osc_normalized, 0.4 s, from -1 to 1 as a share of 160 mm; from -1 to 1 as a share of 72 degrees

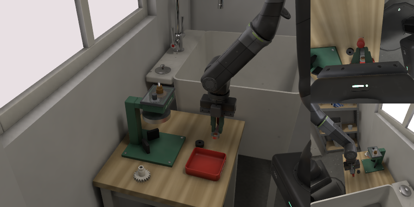R 329 -222 67, 0 0 -100, -91 40 0, 13. Camera 544 700 761, -1 -85 -53, -100 5 -7

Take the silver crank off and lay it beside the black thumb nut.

[-0.037, 0.010, -0.205, 0.000, 0.000, 0.000, 1.00]
